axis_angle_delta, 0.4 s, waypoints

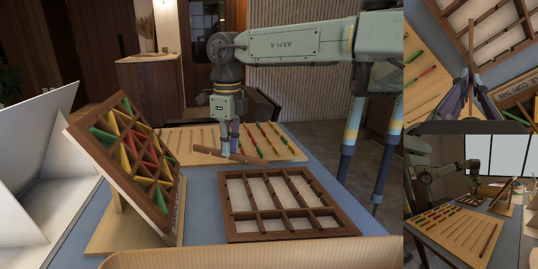R 681 -22 80, 1 0 -100, 78 63 1, 7. Base. Camera 915 489 354, -28 -88 -38, -94 33 -5

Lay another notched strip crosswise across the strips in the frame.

position: -3.2 9.6 -0.3; rotation: -0.01 0.02 1.00 17.4; gripper: 0.0
base: 0.0 0.0 0.0
